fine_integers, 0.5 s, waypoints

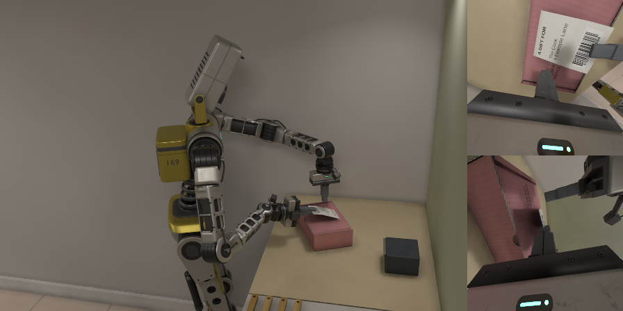R 442 -74 912, 94 27 -20, 20 5 98, 0. L 510 -4 920, 0 -4 -100, -100 -8 0, 0. Base. Camera 47 -1762 1897, 6 92 -39, 99 -9 -6
44210,-7384,91227,11964,15792,12890,0,50974,-390,91955,22859,-21141,442,0,0,0,0

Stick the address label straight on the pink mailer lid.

43746,-7480,89460,11966,15799,12881,0,52519,-6149,89839,21770,-20259,3118,0,-62,1,-2
